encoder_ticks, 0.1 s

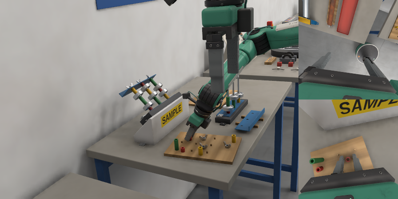R joints 79 11 -108 81 -128 66 92, 679 5 30, 47 -5 -88, -12 -99 0, 28. L joints 24 110 -5 103 113 -104 11, 392 580 453, 0 0 -100, 0 -100 0, 110. Torso joints 723. Base. Camera 264 1134 611, 43 -84 -32, -90 -43 -10
2952,2173,815,2965,592,2799,3090,28,2318,3304,1987,3221,3336,867,2170,110,723,0,0,2048

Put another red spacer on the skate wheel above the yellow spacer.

2951,2174,817,2965,593,2796,3090,0,2317,3304,1987,3221,3336,867,2170,110,723,0,0,2048
